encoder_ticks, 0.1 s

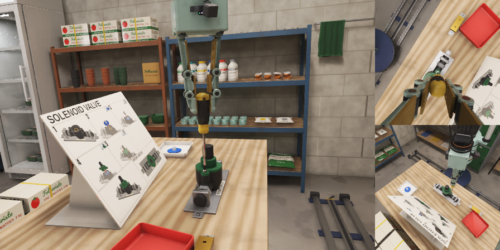R joints -24 27 108 0 45 -91, 669 293 256, 0 0 -100, 91 42 0, 31. Torso joints 162. Camera 520 949 362, 27 -93 -23, -96 -27 -6
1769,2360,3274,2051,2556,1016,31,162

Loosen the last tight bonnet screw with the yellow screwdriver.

1769,2361,3274,2051,2556,1019,22,162
